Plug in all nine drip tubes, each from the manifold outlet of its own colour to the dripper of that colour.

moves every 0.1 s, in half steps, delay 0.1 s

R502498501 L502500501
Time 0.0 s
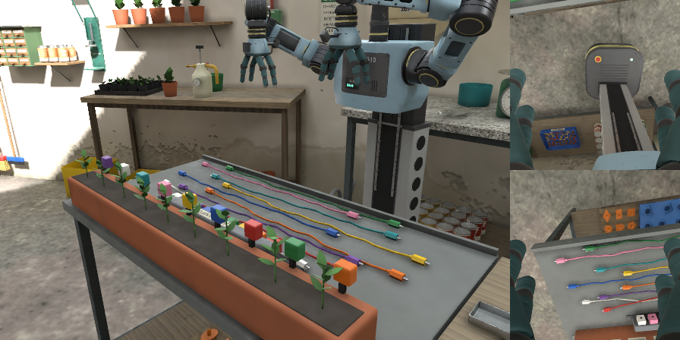C520 R505546594500600500559500419112t519434631i519566631m481566631r481434631e511505669 L564539534500600500440500580112t519566631i519434631m481434631r481566631e633498506

B503501501
B511503504
B521507508
B532510511
L499502492 B541513514
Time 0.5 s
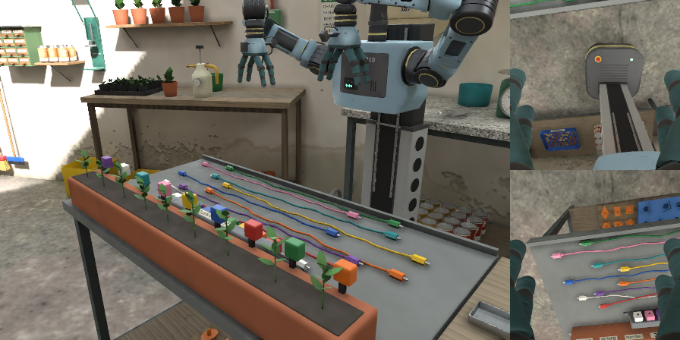C520 R501546586500600500561500421112t519434631i519566631m481566631r481434631e505505660 L561539527500600500439500579112t519566631i519434631m481434631r481566631e631498499

B548515516
B552517518
B553518519
B553517519
B550516518
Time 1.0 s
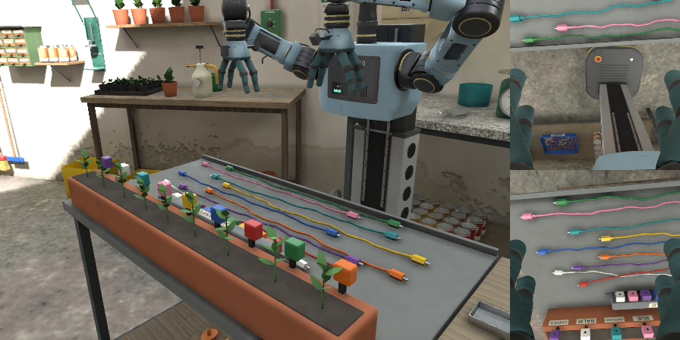C520 R488546557500600500565500424112t519434631i519566631m481566631r481434631e490505635 L551539501500600500434500575112t519566631i519434631m481434631r481566631e624498482

B545515516
B538513513
B530509510
R505498506 B520506507
hold
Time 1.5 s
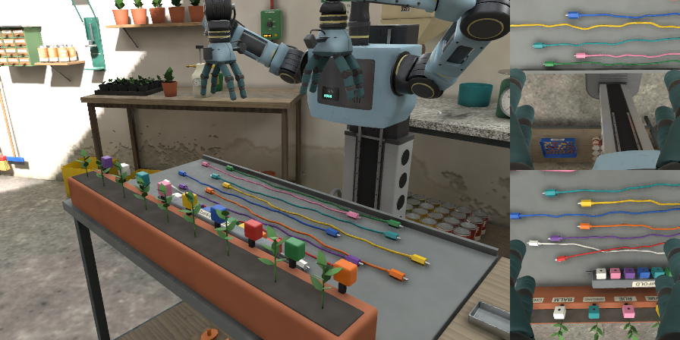C520 R479546531500600500569500428112t519434631i519566631m481566631r481434631e475505607 L545539479500600501430500572112t519566631i519434631m481434631r481566631e618498461

hold
hold
hold
hold
hold
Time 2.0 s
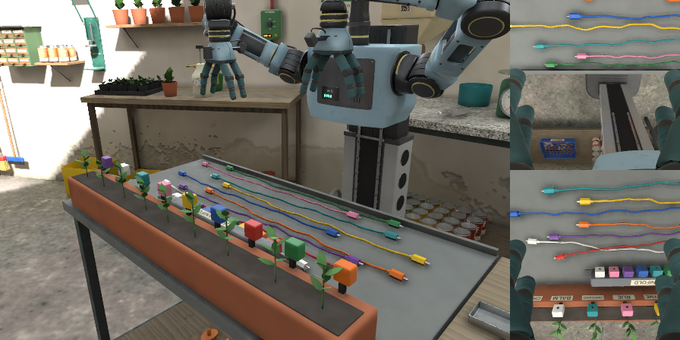C520 R479546532500600500569500428112t519434631i519566631m481566631r481434631e475505607 L545539480500600500430500572112t519566631i519434631m481434631r481566631e618498461

hold
hold
hold
hold
hold
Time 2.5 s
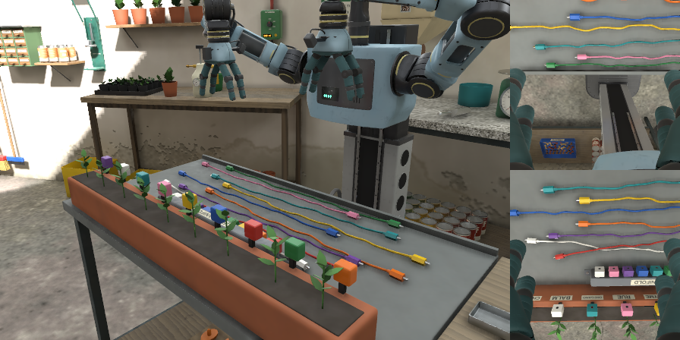C520 R479546532500600500569500428112t519434631i519566631m481566631r481434631e475505607 L545539480500600500430500572112t519566631i519434631m481434631r481566631e618498461

R500514510502498501500t500504500i500496500m500496500r500504500 L500516486498498499500t500495500i500505500m500505500r500495500
R501528520504494501500t500512500i500488500m500488500r500512500 L501534471496494499500t500488500i500512500m500512500r500488500
R501542530510484500500t500512500 L503550458490486500500t500488500i500512500m500512500r500488500
R500546534516476499500t500511500i500489500m500489500r500511500 L503556453484478501500t500489500i500511500m500511500r500489500
R498548535520468499500t500511500i500490500m500490500r500510500 L503554453480470501500t500489500i500511500m500511500r500489500
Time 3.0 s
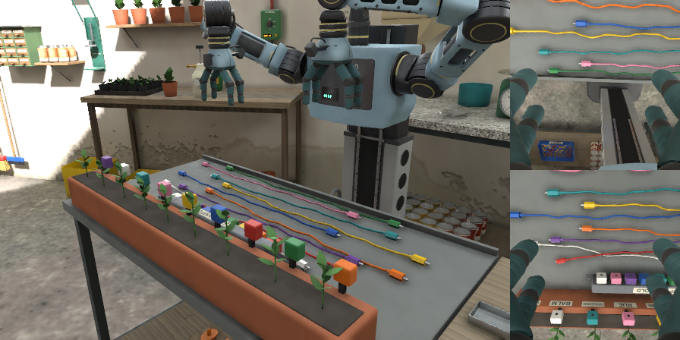C520 R479552535500600505574503433090t519447631i519554632m481554632r481446632e474508609 L545546473500600496426503567090t519553631i519446631m481446631r481554631e619501459

R497546532524462500500t500511500i500489500m500489500r500511500 L504550456477466501500t500489500i500511500m500511500r500489500
R498544530526460501500t500511500i500489500m500489500r500511500 L504548459476464500500t500489500i500511500m500511500r500489500
R498542528526460501500t500511500i500490500m500490500r500510500 L504548459473462501500t500489500i500511500m500511500r500489500
R498540528526460501500t500511500i500489500m500489500r500511500 L504548459473460501500t500489500i500511500m500511500r500489500e486494502
R499538526526460501500t500512500i500489500m500489500r500511500 L504548459473458501500t500488500i500511500m500511500r500489500
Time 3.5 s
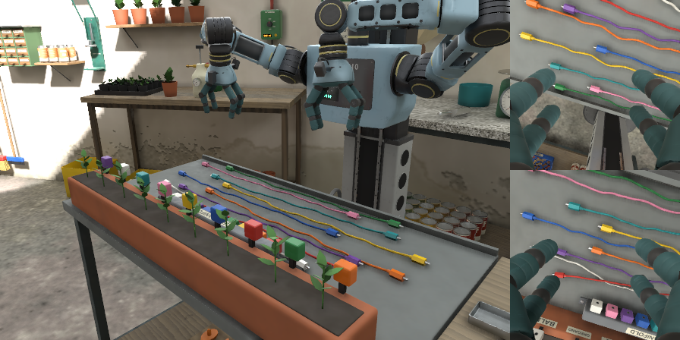C520 R478561542496598522590513458058t519465632i519539632m481539632r481461632e472510606 L545556464504598479411513544057t519535631i519462632m481462632r481538631e618502459

R497538525526460501500t500505499i500489499m500489499r500511499 L503546461473458501500t500495500i500511500m500511500r500489500
R497538525526460501500t500505499i500495499m500495499r500505499 L505548462471458499500t500495500i500505500m500505500r500495500
R497540525527460499500t500503500i500494500m500494500r500506500e500500478 L505548462470460501500t500499499
R499540526527458499500t500505499i500493499m500493499r500507499e507486476 L505548462470460501500t500490498i500513497m500513497r500487497
R499540526526458501500t500517495i500474492m500474492r500526492 L505546462473460501500t500499499i500502499m500502499r500498499
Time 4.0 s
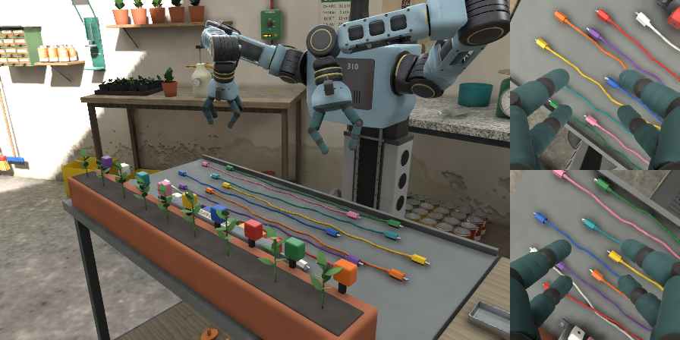C520 R477570547488592538598518489037t519474631i519527631m481527631r481473631e472511602 L546567455512592462402518512036t519526631i519473631m481473631r481527631e613501459

R499540526526458501500t500506499i500491498m500491498r500509498 L503546461473458501500t500491498i500515496m500515496r500485496
R498540528526458501500t500495502i500505502m500505502r500495502 L503548461473458501500t500503501i500497501m500497501r500503501
R498540528527458499500t500490503i500513504m500513504r500487504 L502548462471458499500
R499540526527460499500 L502548462471460499500
R498538523526460501500 L502548462470460501500
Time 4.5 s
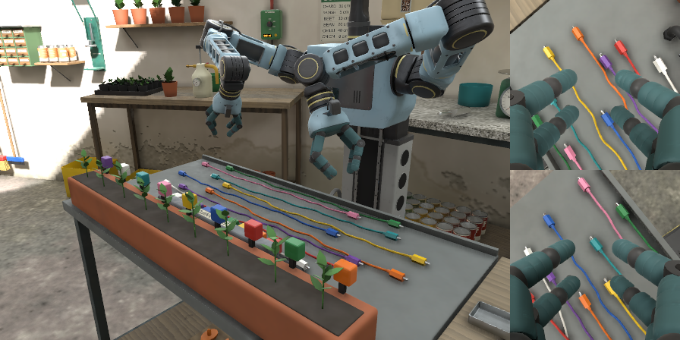C520 R476577552476584548597517519032t519475631i519524631m481524631r481476631e472511598 L546576447524584452403518482033t519525631i519476631m481476631r481524631e605503460

R500538522526460501500 L502548462470460501500e447540495
R498540520526460501500 L501550464473460501500
R497542518526460501500 L500548468473460501500
R495544514524460500500 L499546473474462502500
R493546507524460500500 L497548481474464502500
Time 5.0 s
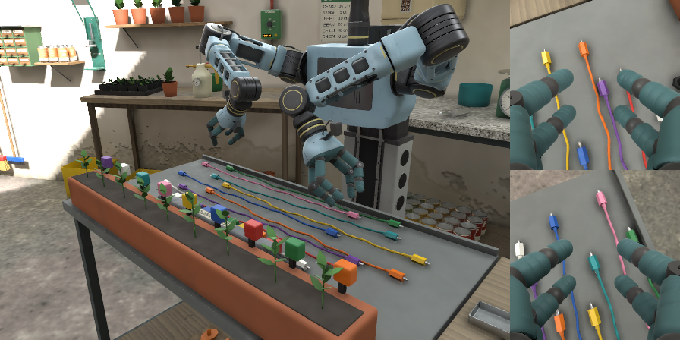C520 R475587557459573554585510551036t519474631i519526631m481526631r481474631e472515592 L546587438541573445415510449036t519526631i519474631m481474631r481526631e591511460

R492550501524460500500 L494548484476464500500
R492546494523464502500e507516451 L492546490477468501500
R494540491519470501500e506516456 L493538493480472501500
R497524493512480501500e506508470 L497526498
R500510497
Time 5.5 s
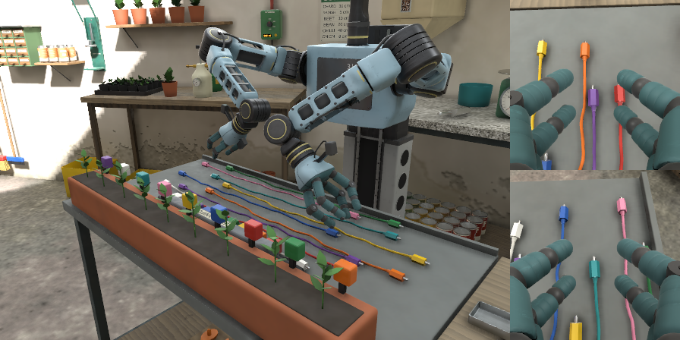C520 R472595556446565554571501570036t519474631i519526631m481526631r481474631e472518584 L545595436553565445428501431036t519526631i519474631m481474631r481526631e582519462

hold
hold
R502500501 L502498501500500500500
hold
hold
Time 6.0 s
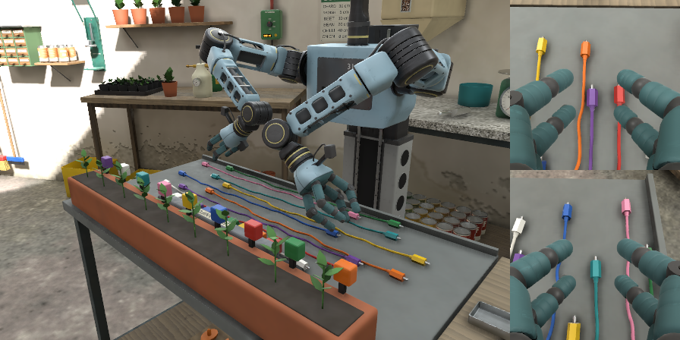C520 R472596556445564553569500572036t519474631i519526631m481526631r481474631e473518583 L545596436554564445429500430036t519526631i519474631m481474631r481526631e581520462

hold
hold
R503498502 L503498502
hold
L503498502
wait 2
R498516506t500505500i500494500m500494500r500506500 L505516496t500495500i500505500m500505500r500495500
R493536510 L509536491500498500500
R491558513t500505500i500494500m500494500r500506500 L511558488t500495500i500505500m500505500r500495500
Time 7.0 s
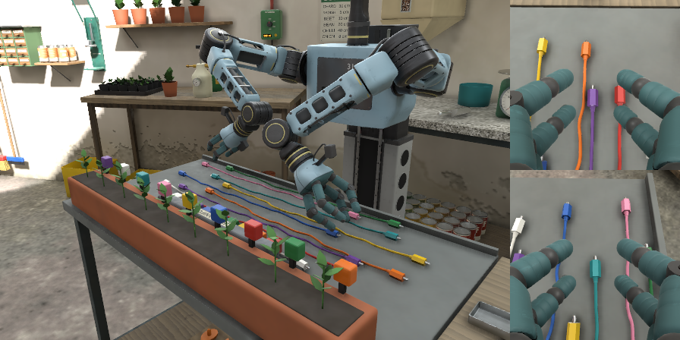C520 R472597556445564553569500572031t519476631i519524631m481524631r481476631e472519583 L546597435554564446429500430031t519523631i519476631m481476631r481524631e581521462

R488566514t500505500i500494500m500494500r500506500 L512568486500498500500t500495500i500505500m500505500r500495500e498558489
R488564514t500505500 L512564486499498502500t500495500i500505500m500505500r500495500
R492552511t500510497i500485495m500485495r500515495 L512552489t500491497i500515495m500515495r500485495
R497532508t500501499i500497499m500497499r500503499 L510532492t500498500i500502500m500502500r500497500
Rt500499500i500501500m500501500r500499500 Lt500489496i500516493m500516493r500484493
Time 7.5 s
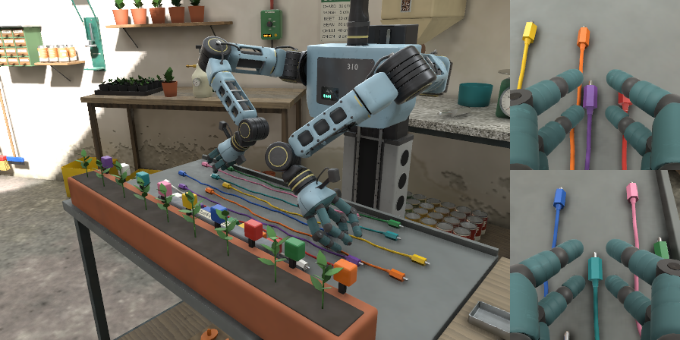C520 R470610559445564553569500572009t519486630i519512630m481512630r481488630e471526581 L547610432555564446430500428010t519514630i519487629m481487629r481513629e580530460

R500504503t500497502i500505502m500505502r500495502 L503504500500500500500t500503502i500496502m500496502r500505502
Rt500499501 Lr500506502
Lt500506502
hold
R502500501 L502500501
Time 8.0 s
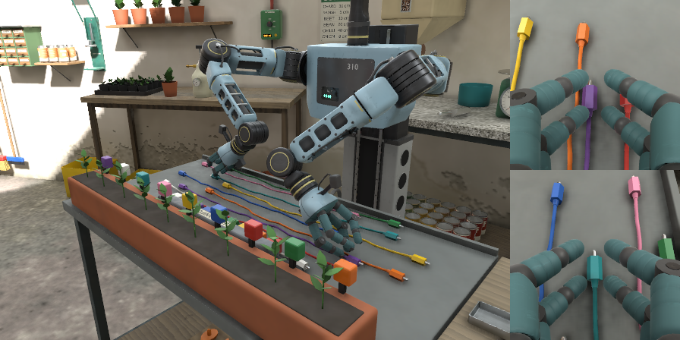C520 R469611559445564553569500572016t519484631i519516631m481516631r481484631e471526581 L548611432555564446430500428014t519516631i519485631m481485631r481515631e580531460

R502504501 L502504501
R502506501 L502508501i500499500m500499500
R502508501 L502508501
R502508501 L502508501
R502508501 L502506501
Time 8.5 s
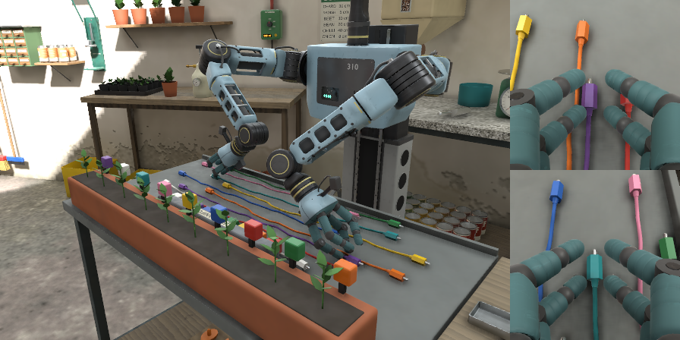C520 R470612559445564553569500572016t519484631i519516631m481516631r481484631e471527580 L548612432555564446430500428016t519516631i519484631m481484631r481516631e580532461

R502508501 L502508501e502520497
R502508501 L500508500e502522497
R502508501 L502508501e505520496
R502508501 L502508501e501516498
R502508501 L500508503
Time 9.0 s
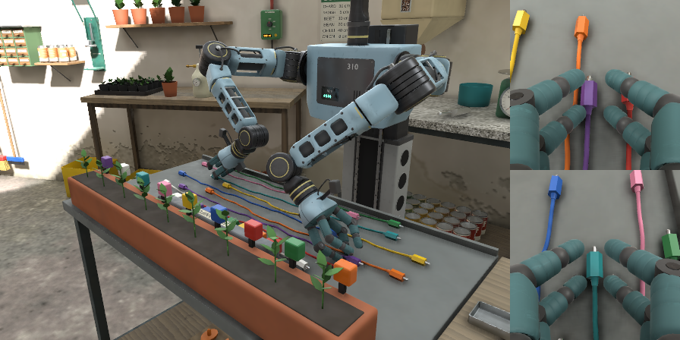C520 R470614559445564553569500572016t519484631i519516631m481516631r481484631e471528580 L548614432555564446430500428016t519516631i519484631m481484631r481516631e581535460

R502508501 L500508503
R502508501 L500508503
R502498501 L502498501
Rm500501500
hold
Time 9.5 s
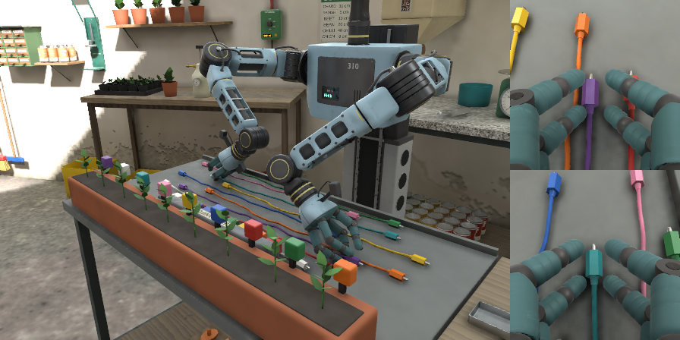C520 R470615559444564553569500572016t519484631i519516631m481515631r481484631e471529579 L548615432555564446430500428016t519516631i519484631m481484631r481516631e580536460

hold
Rr500499500
hold
Rt500505500i500495500m500495500r500505500 Lt500495500i500505500m500505500r500495500
R500500500r500505500 L503500502
R499502502t500505500i500495500m500495500r500505500 L505500503t500495500i500505500m500505500
